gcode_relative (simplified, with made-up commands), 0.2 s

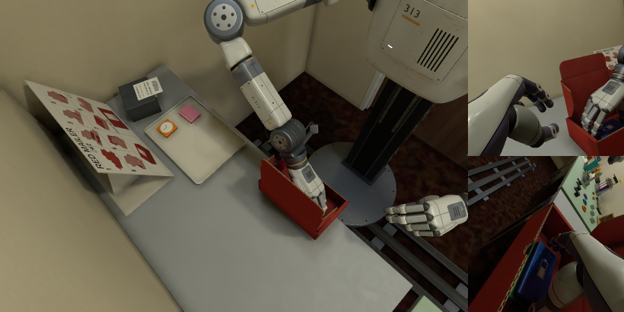R 443 2 849, 24 3 -97, -3 100 2, 96, tips 15 -15 122, 21 108 123, 4 109 124, -13 109 120, -27 105 102. L 367 194 988, 47 -61 -64, -77 9 -64, 26, tips 15 -26 124, 24 -67 125, 6 -68 125, -10 -40 66, -21 -39 59. Base. Camera 760 143 1725, -27 -39 -88, -74 67 -8

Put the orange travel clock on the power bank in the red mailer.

T1 G91 G1 X-3.6 Y-0.3 Z34.1
T2 G91 G1 X0.0 Y0.0 Z0.0 A0.0 B0.0 C0.0 S26.9
